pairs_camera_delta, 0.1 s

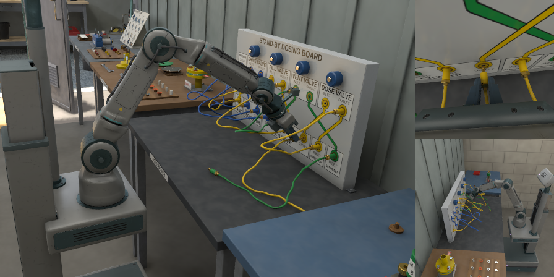R 298 -5 1392, 55 64 53, 39 37 -85, 14. Base. Camera 604, 4 -93 -37

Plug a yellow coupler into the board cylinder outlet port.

position x=+14 y=-2 z=+6 rotation rx=+0.3 ry=+0.8 rz=-0.6 grip=-14 | base forward=+0 left=+0 turn_left=+0.0
